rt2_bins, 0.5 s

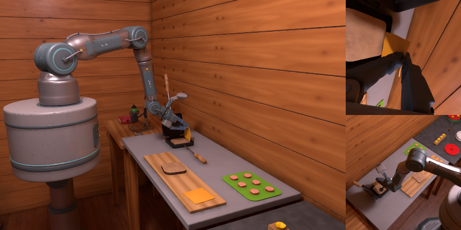R 650 345 107, 81 14 -57, 56 10 82, 1. Base. Camera 250 -1153 568, 20 95 -24, 98 -21 0

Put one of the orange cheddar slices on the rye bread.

0 115 135 104 111 159 127 255 128 128 128
